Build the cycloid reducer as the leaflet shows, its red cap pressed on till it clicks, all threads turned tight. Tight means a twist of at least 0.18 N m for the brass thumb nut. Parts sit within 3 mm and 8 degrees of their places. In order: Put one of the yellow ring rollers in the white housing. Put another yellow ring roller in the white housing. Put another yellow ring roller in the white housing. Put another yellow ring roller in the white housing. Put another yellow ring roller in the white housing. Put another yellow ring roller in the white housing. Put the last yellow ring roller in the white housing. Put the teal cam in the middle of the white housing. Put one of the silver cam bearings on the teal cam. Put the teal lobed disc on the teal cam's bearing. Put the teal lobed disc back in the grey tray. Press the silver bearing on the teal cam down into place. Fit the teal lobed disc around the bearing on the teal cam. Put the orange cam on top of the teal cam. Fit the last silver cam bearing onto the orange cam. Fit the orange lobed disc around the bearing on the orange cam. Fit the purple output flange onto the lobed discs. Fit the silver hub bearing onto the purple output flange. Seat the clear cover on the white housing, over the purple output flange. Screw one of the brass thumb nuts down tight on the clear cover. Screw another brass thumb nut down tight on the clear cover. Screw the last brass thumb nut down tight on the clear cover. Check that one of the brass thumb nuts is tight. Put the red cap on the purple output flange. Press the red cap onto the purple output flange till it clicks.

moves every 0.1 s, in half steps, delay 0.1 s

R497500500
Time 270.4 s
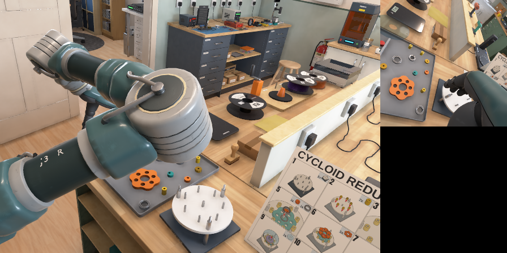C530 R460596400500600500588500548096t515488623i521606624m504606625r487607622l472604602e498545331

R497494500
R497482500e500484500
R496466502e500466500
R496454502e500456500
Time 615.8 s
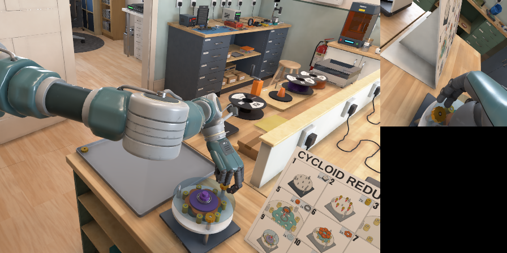C530 R540633403500600500566500425032t515523625i524570626m506570625r490540565l478539560e491559350

R496476501
R498484499r500500501
hold
R498498499
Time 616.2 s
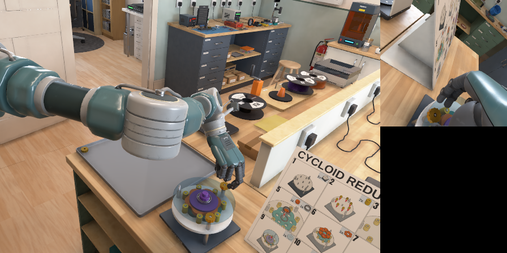C530 R540630403500600500566500425032t515523625i524570626m506570625r490540566l478539560e491558349

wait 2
Rt500496501i499505501m500496498
Rt500486502i497517502m499483487
Rt500474500i494528500m499474467
Rt500470498i493529497m500481462
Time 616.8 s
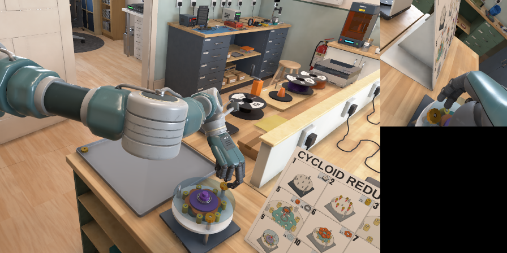C530 R540630403500600500566500425037t514519626i523576627m506564621r490540566l478539560e491558349

Rt501478497m501492469
Rm501499481
Ri499502499
Rm500499495
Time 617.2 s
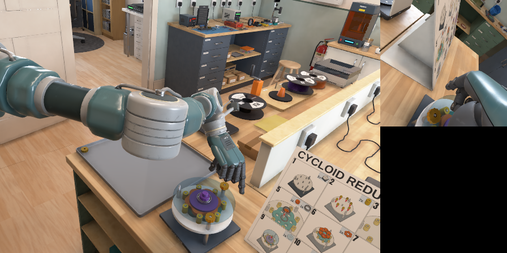C530 R540630403500600500566500425071t515489623i516605624m506544579r490540566l478539560e491558349

R494494500t500502501i500498501
R486478506500502500500t500507501i500494501
R473462513500506500500t500511501i500489501
R444470529500514500500t500513501i500487500
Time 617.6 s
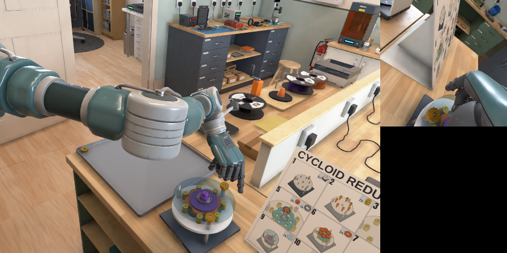C530 R539628404500600500566500425067t515490624i515601625m506543575r490540566l478539560e491558348

R415492542500522500500i500489499
R400510550500524500500i500490500e512502543
R397518551500526500500t499503498i499488500e513504554
R396522551500526500500t499507499i499487500e513500562
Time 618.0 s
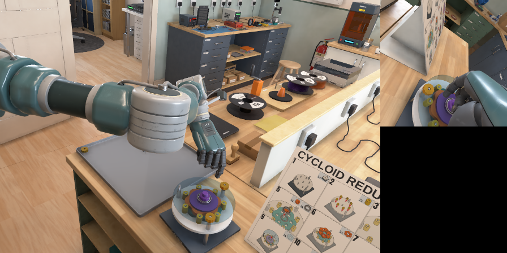C530 R525625411500600500556500417046t515504625i516585625m506543574r490540566l478539560e492557354

R394522550499526502500t500510500i500494500
R394520550499526502500t500511500i500495500
R394522550500526500500t500511500
R396522551502526501500t500499500i500498500
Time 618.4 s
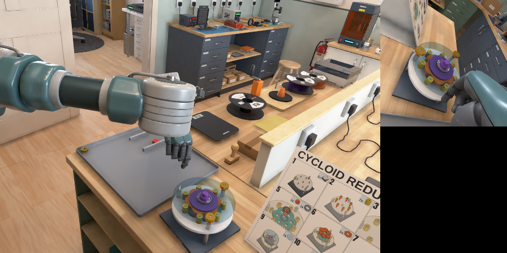C530 R504630421500600500539500408031t515513625i515575625m506543574r490540566l478539560e495559367

R396522549502526501500t501508499i501487498m500500499r500500499l501500499
R396522549501526502500t500501500i500499500m500501500r500501500l501500500
R396522551499526502500t500505500
R397522551500526500500m500500501r500500501
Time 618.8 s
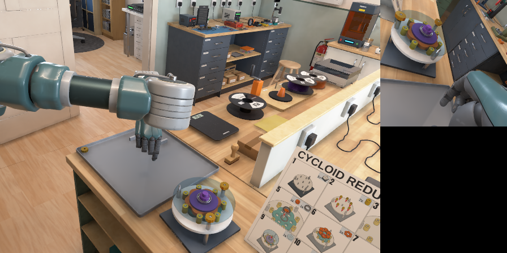C530 R483634431500600500522500402020t515520624i516567625m506543574r490540565l479539559e495565382

R396522551500526500500e483440610
R396522549502526501500e479428608
R402516551502526499500
R397522547501526502500
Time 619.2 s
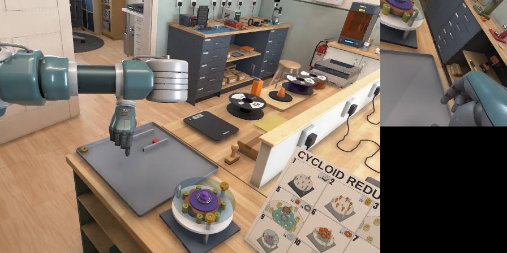C530 R462639442501600500504500400021t515521625i515572625m506543575r490540566l479539560e491559403

R399520547502526501500
R398522549502526501500
R398522549500524500500
R398524549500524500500
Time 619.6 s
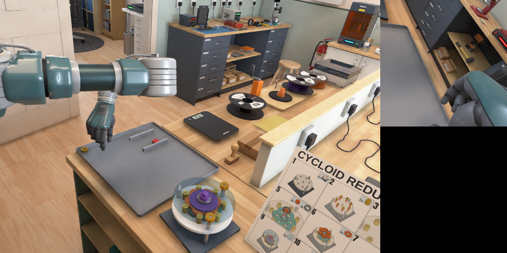C530 R441643452501600501485501401021t515521625i515572625m506543575r490540566l479539560e485566417

R406528545502524501500
R428536533502518501500e465546534
R455540520502512501500e473542521
R478528510
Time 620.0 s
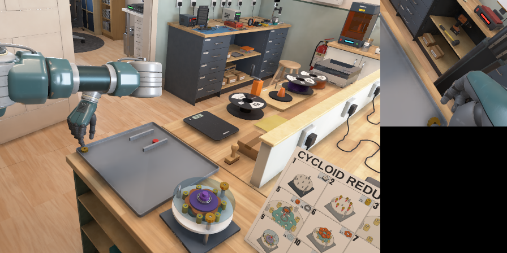C530 R422649461501600500470500405021t515521625i515572625m506543575r490540566l479539560e476574429

hold
hold
hold
hold
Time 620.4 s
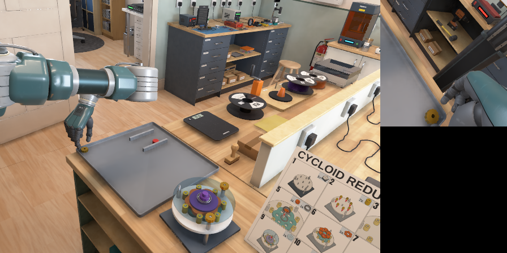C530 R419653462500600501467501406021t515521625i515572625m506543575r490540566l479539560e474577430

R498500499
hold
R499500498
hold
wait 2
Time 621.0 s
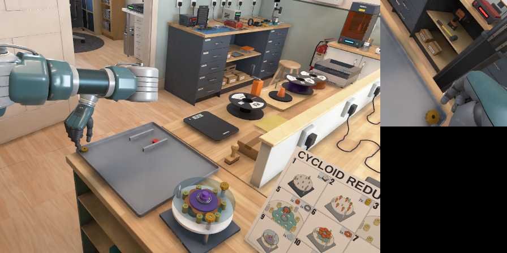C530 R420653462500600501467501406021t515521625i515572625m506543575r490540566l479539560e474577430

R499498504504500499500t500495500i500505500
R500494508511500497500
R500490513519500493500t500496500
R502488515525500493500
R501488517528498491500
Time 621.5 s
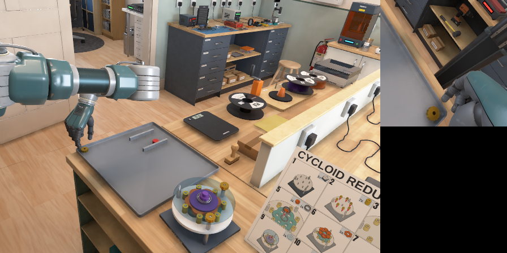C530 R420652464503600508467508406028t515517625i515577625m506543575r490540566l479539560e475575429

R501488517525498493500
R500490515521500494500
R501492511516500494500
R498496506509500496500
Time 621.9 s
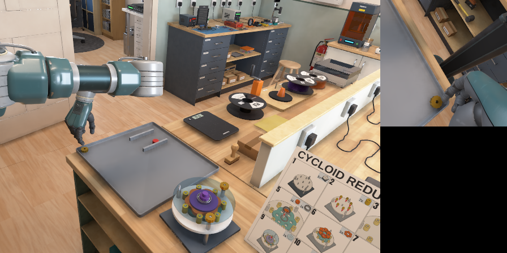C530 R421650468508596525469526409028t515517625i515577625m506543575r490540566l479539560e477571428

hold
hold
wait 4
R496502499
hold
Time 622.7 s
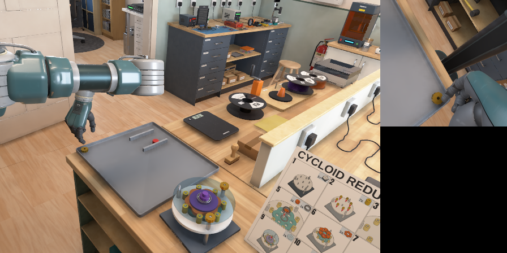C530 R421649469509595529469531410028t515517625i515577625m506543575r490540566l479539560e478570427

R498500499
hold
R498500499
R496510499
R496518499
R498522499
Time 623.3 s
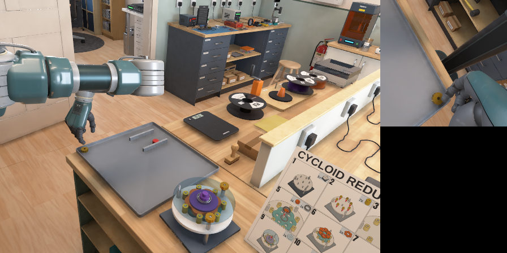C530 R421650469509595529469531410028t515517625i515577625m506543575r490540566l479539560e478571427

R498522499
R498518499
R498510501
R505504504
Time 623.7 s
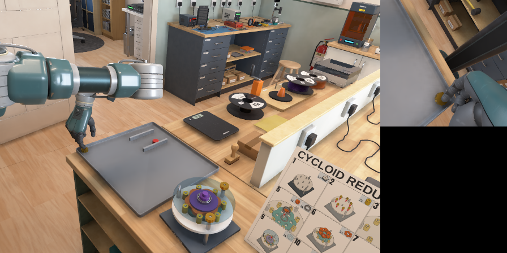C530 R422654469509595529469531410028t515517625i515577625m506543575r490540566l479539560e477574427

R516504509
R521504512
R523504513
R523504513
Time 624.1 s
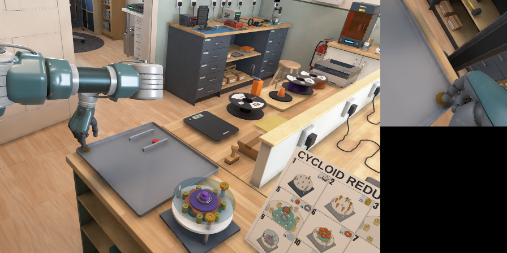C530 R424655470508595529469530410028t515517625i515577625m506543575r490540566l479539560e477573427

R523502513
R514502508
R505500504
R499492502
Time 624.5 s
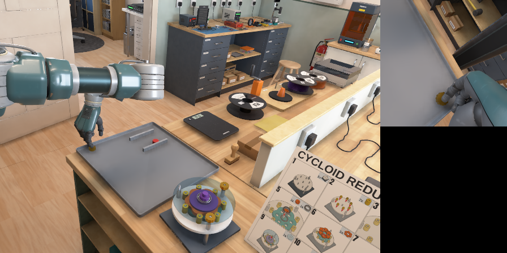C530 R428655472508595529469530410028t515517625i515577625m506543575r490540566l479539560e478573426

R498482501
R498468499
R498462499
R498474499
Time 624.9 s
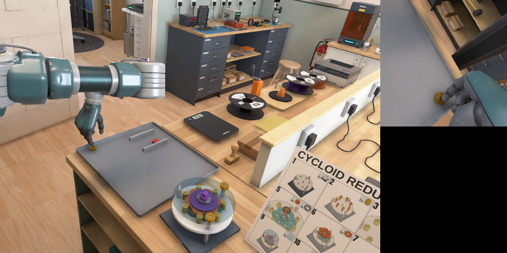C530 R428651472509595529469531410028t515517625i515577625m506543575r490540566l479539560e479571425

hold
hold
hold
Rt500499500i500501500
Rt500493501i501508501m500501511
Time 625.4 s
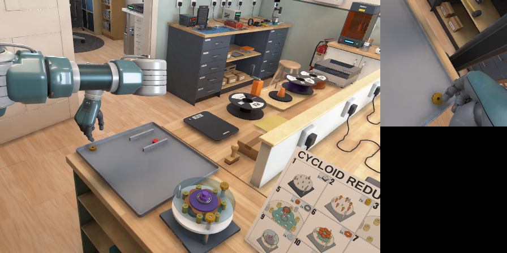C530 R428648472509595529469531410028t515517625i515577625m506543575r490540566l479539560e479569425

Rt500483501i504519501m499513533
Rt500476499i506521500m499542547
Rt500478497i506519498m500555538
Ri505511498m501549517
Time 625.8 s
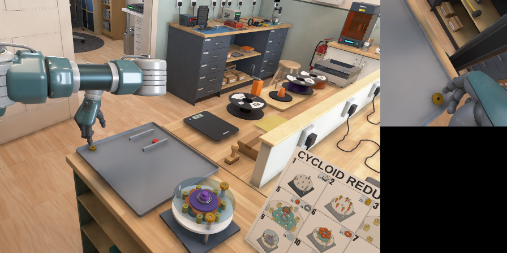C530 R428648472509595529469531410070t515497625i520597626m505567618r490540566l479539560e479569425

Rm501527502
Rm501511499
hold
hold
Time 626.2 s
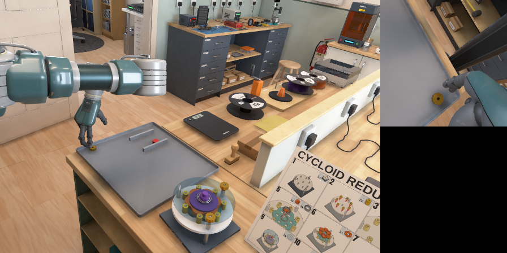C530 R428648472509595529469531410096t515488623i524605625m506606625r490540566l479539560e479569425

R495502496496504501500t500510502i500496501m500497500
R493504494489508503500t500515502i500491501m500491500
R493508490481512507500t500517501i500489500m500488500
R492512485476514510500t500512500i500492499m500488500
R490514483474516511500t500511500i500492499m500488500
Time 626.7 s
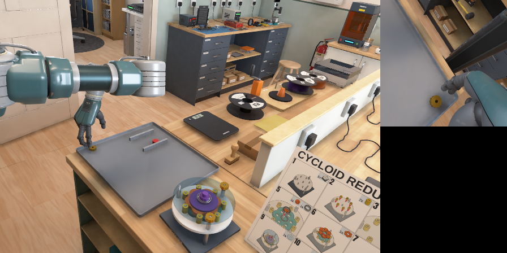C530 R428649471508597522464523410080t515502625i523595626m506598625r490540566l479539560e479571426

R490514483474516511500t500513500i500489500m500488500
R492512485478514510500t500509500i500488500m500488500
R495508490485510508500i500488500m500488500
R495504494493504504500t500502500i500490500m500490500
